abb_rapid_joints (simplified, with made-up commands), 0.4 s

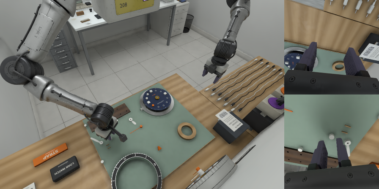R joints 23 55 -59 99 51 -69 11, 388 -350 70, 0 0 -100, 49 -87 -1, 23. L joints 73 49 -105 107 70 -68 -22, 450 248 191, 0 1 -100, 100 9 0, 60. Torso joints 569. Base. Camera 736 -409 756, -52 37 -77, 56 83 2
T_ROB_R: MoveAbsJ [23.3,55.2,-59.0,99.1,51.5,-69.2,11.3], v10, fine, tool0;
T_ROB_R: g_MoveTo 22.8;
T_ROB_L: MoveAbsJ [72.6,49.3,-104.8,107.2,69.5,-67.8,-21.6], v10, fine, tool0;
T_ROB_L: g_MoveTo 60.0;
Set_torso [568.8];
Set_base [0.0,0.0,0.0];

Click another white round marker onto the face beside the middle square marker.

T_ROB_R: MoveAbsJ [22.6,53.7,-59.6,96.4,49.6,-67.3,11.0], v50, fine, tool0;
